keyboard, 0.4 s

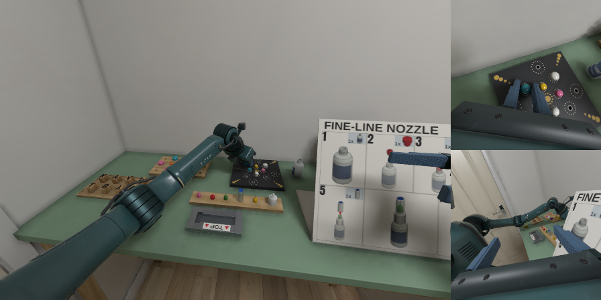R 296 150 214, -95 7 31, 32 12 94, 110. L 88 361 589, 42 77 48, 75 0 -66, 25. Base. Camera 1211, 0 46 89, 100 0 0

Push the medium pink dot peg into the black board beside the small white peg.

L> a10 r29 w5 q1
